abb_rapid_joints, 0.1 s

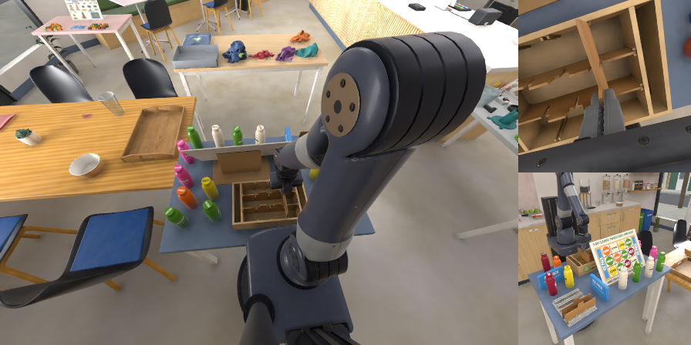R joints -7 18 128 -7 35 14, 306 13 982, 0 -7 -100, -2 -100 7, 3. Torso joints 590. Base. Head -6 57. Camera 10 146 1602, 54 -6 -84, -11 -99 0
MoveAbsJ [-6.6,18.2,127.8,-7.2,34.9,13.6], vmax, fine, tool0;
g_MoveTo 3.3;
Set_torso [589.8];
Set_base [0.0,0.0,0.0];
Set_head [-6.2,57.2];

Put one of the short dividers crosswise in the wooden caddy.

MoveAbsJ [-4.9,18.6,128.2,-4.9,33.6,10.0], vmax, fine, tool0;
g_MoveTo 0.3;
Set_base [0.1,-0.1,0.0];
